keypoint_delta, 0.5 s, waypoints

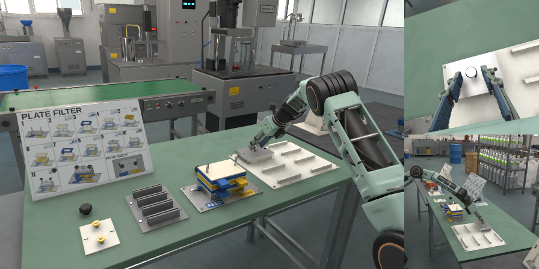R 253 507 1116, -29 80 52, 88 0 48, 46. Base. Camera 577, 1 39 92, 100 -2 0

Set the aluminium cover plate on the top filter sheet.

R497509506500500500500499500 B500500500
